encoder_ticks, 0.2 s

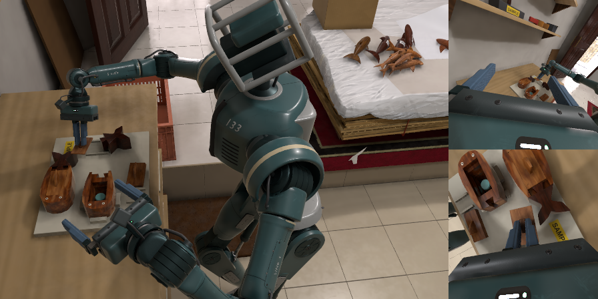R joints 49 60 -42 82 -86 82 -52, 514 -354 119, 17 45 -88, 90 -44 -5, 11. L joints 41 43 14 110 -77 79 -15, 458 262 463, 52 -85 -8, -85 -53 8, 110. Torso joints 395. Base. Camera 394 857 1102, -22 -71 -67, -96 30 0
2600,2733,1570,2980,1064,2978,1462,11,2513,2536,2212,3301,1177,2944,1878,110,395,0,0,2048

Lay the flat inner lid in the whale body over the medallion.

2592,2712,1555,3068,1045,2961,1504,0,2513,2536,2212,3301,1177,2944,1878,110,395,0,0,2048
